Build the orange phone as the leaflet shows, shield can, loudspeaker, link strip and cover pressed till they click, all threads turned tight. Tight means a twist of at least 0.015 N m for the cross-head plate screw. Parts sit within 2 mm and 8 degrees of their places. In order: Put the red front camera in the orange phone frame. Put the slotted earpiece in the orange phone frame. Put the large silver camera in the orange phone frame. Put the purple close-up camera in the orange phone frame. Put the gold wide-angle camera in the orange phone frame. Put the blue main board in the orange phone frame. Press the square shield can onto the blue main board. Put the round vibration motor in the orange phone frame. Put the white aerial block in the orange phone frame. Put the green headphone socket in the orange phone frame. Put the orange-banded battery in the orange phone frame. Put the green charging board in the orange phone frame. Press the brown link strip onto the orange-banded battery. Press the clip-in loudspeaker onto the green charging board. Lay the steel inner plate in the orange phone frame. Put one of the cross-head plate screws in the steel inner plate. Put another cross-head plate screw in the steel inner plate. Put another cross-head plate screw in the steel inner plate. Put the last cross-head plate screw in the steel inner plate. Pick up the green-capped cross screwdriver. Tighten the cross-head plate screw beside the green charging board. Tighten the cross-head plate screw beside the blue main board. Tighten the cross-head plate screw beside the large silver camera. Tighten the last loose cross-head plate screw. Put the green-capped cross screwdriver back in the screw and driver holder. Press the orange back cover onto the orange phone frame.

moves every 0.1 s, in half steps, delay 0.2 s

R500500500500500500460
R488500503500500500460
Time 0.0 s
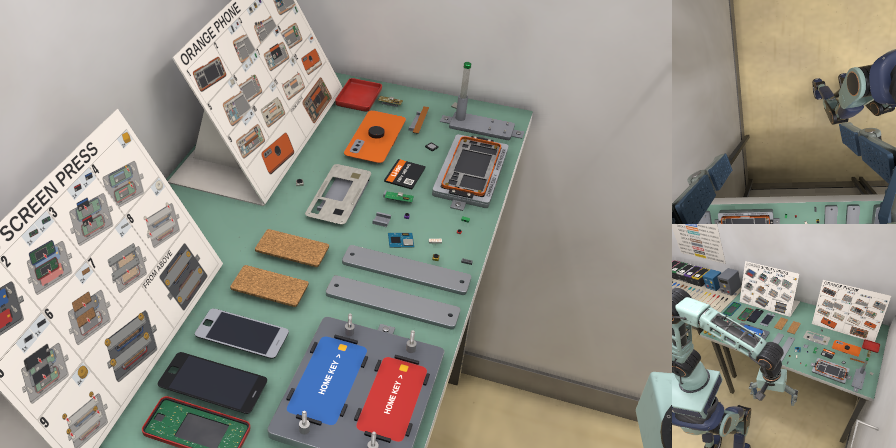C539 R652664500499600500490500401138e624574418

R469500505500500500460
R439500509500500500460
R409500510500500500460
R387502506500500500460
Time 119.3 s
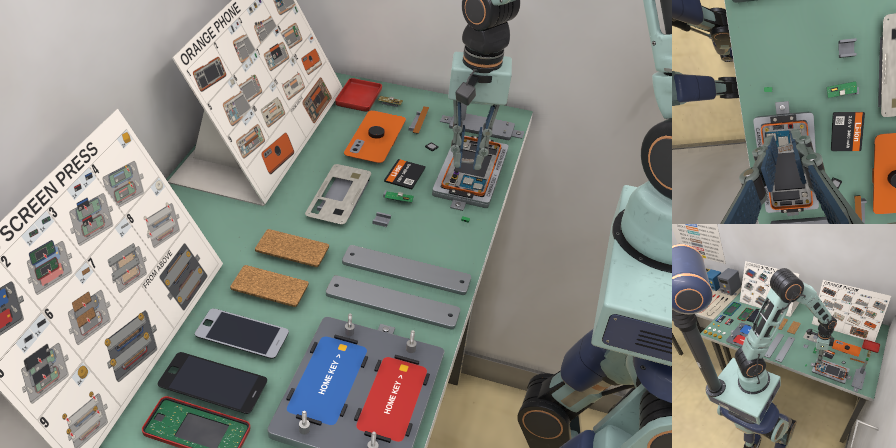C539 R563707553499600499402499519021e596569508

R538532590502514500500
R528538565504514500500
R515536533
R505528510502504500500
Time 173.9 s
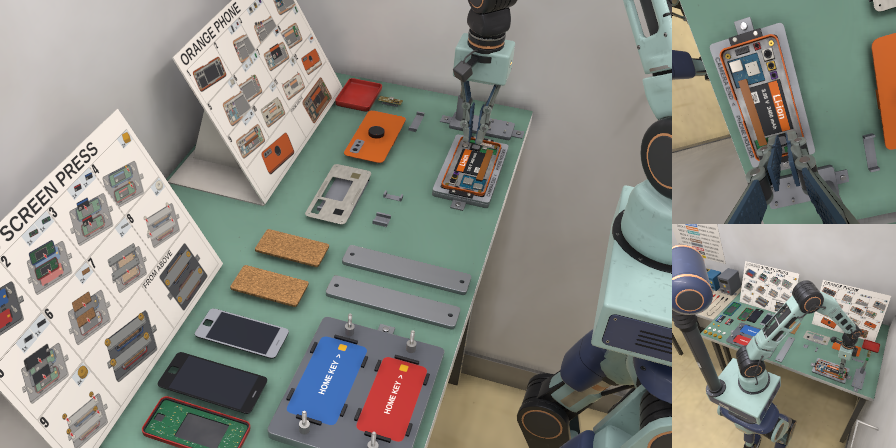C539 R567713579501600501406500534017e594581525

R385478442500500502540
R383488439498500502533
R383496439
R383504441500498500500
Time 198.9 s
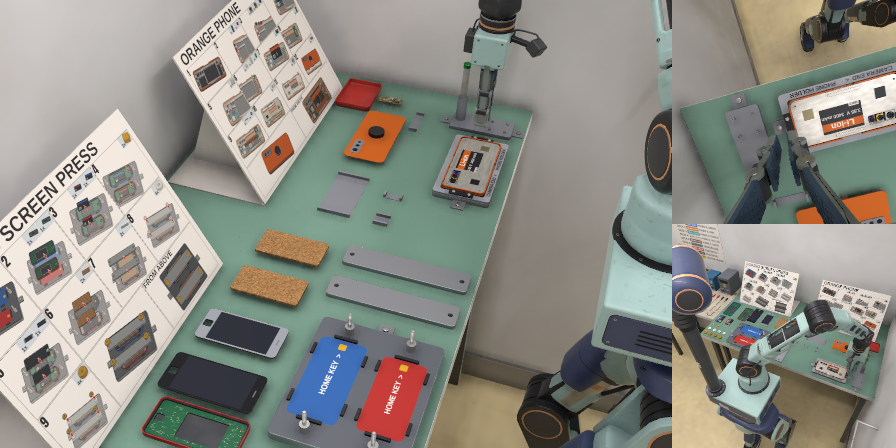C539 R575713594499600499465499406012e614588537

R503526506
R500518500
R500512500
hold
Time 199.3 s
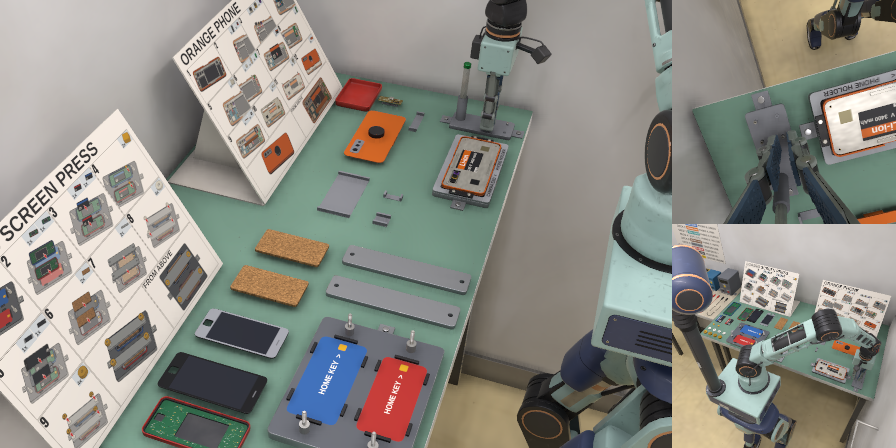C539 R579720601498600500465499406012e615594543

hold
R500500498
R502496498
hold
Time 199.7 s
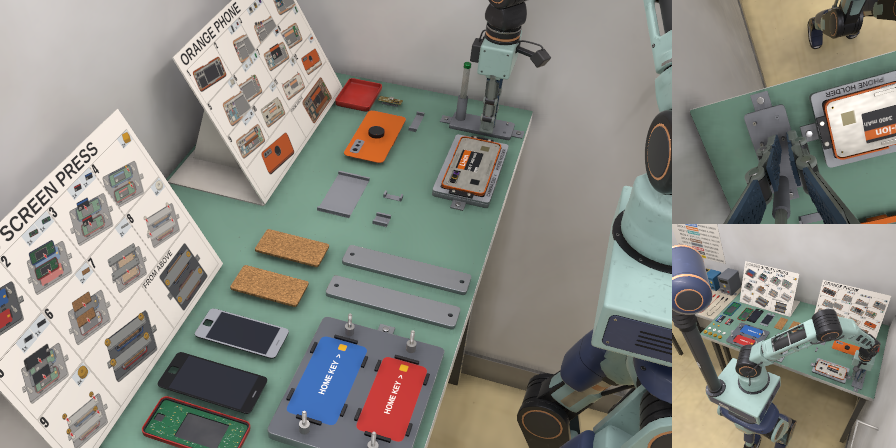C539 R579722601498600500465500406012e615595543

hold
hold
R498500498
hold
hold
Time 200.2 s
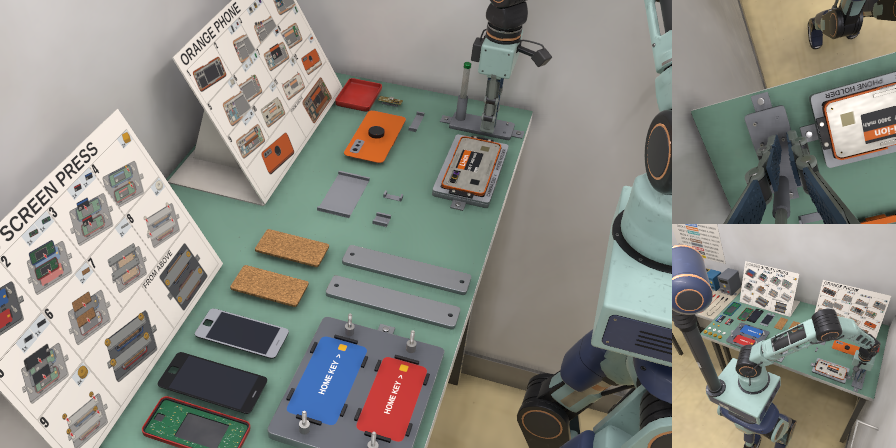C539 R580721600498600500465500406012e615594543

hold
hold
R500500502
hold
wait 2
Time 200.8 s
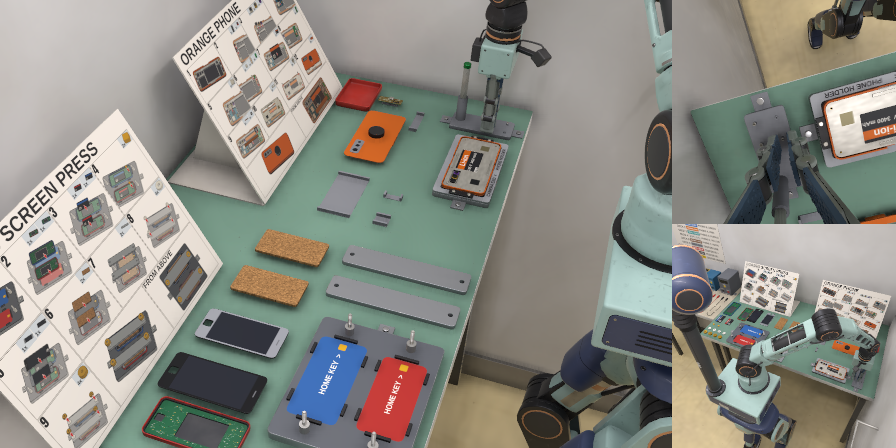C539 R579721600498600500465500406012e615594543

hold
R500500500500500500488
hold
hold
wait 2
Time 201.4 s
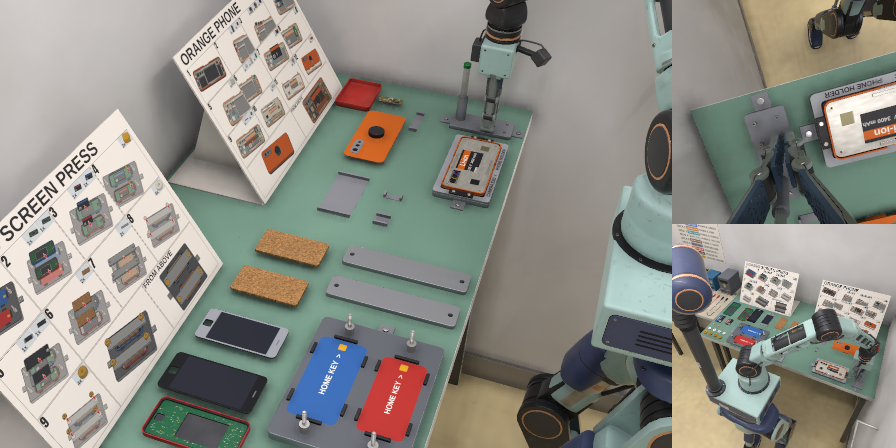C539 R579721600498600500465500406004e615594543

hold
hold
hold
R498484498
R497466492
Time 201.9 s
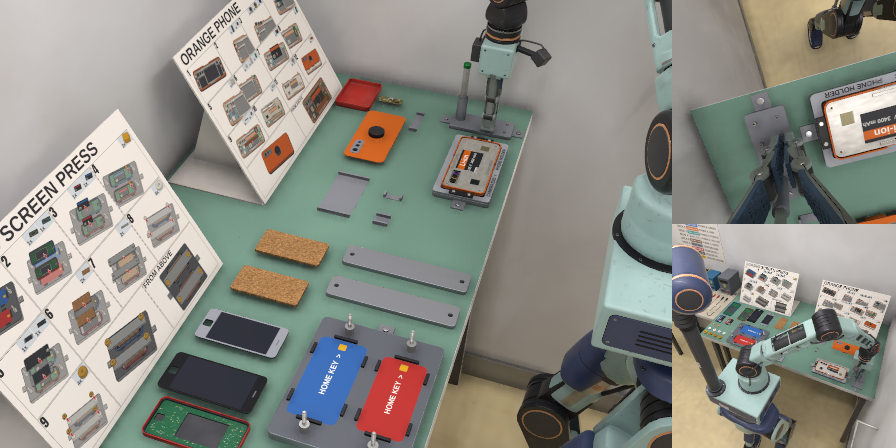C539 R579721600498600500465500406003e615594543

R491454463
R486452432
R480460406
R476474389
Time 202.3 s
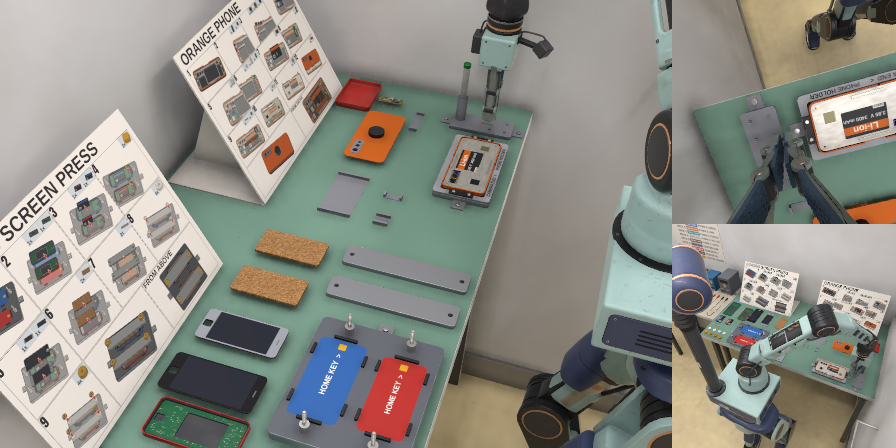C539 R578714595498600501465500406003e615589539

R474490383e491454445
R474498383
R476508385
R476520387
